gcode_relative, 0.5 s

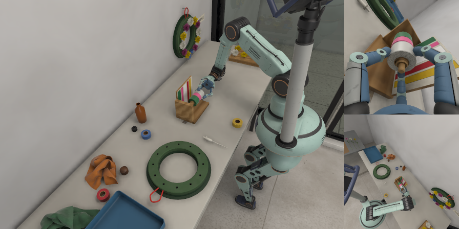R 421 52 944, 3 100 -7, 91 0 42, 49, tips 0 -31 146, 28 16 146, -29 16 146. Base. Camera -64 991 1805, 43 -57 -69, -84 -53 -9

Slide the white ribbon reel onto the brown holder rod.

G91 G1 X0.0 Y0.0 Z0.0 A0.0 B0.0 C0.2 S61.1
M100 (thumb) 0.0 -21.9 5.1
M100 (index) 23.9 14.6 7.7
M100 (middle) -23.5 14.2 7.0
